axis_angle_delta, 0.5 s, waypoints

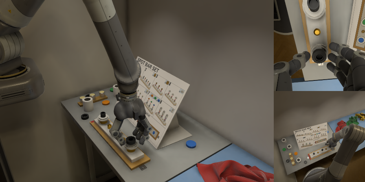R 413 -254 90, 2 0 -100, 100 -7 2, 45, tips 0 -36 176, 30 33 178, 0 33 178, -30 33 178. Camera 76 -922 664, 43 78 -45, 87 -49 -2

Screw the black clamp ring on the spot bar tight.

position: 0.0 -0.1 0.0; rotation: -0.01 0.00 1.00 63.9; gripper: 4.5; thumb: 0.0 0.0 0.0; index: 0.0 0.0 0.0; middle: 0.0 0.0 0.0; ring: 0.0 0.0 0.0
